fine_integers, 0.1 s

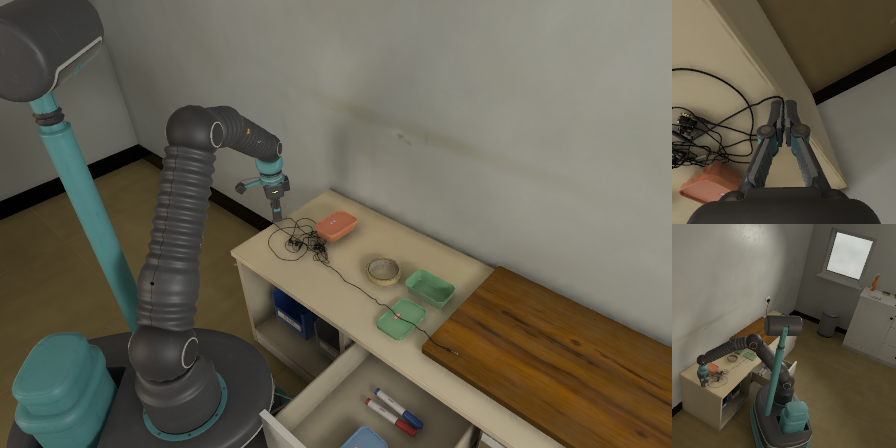R 228 577 422, 0 0 -100, -25 97 0, 0. Camera 399 -596 1282, 0 79 -61, 100 -4 -4
22830,57667,42196,-3913,31166,-52,49

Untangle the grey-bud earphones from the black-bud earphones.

22533,58292,42271,-653,31429,16,0
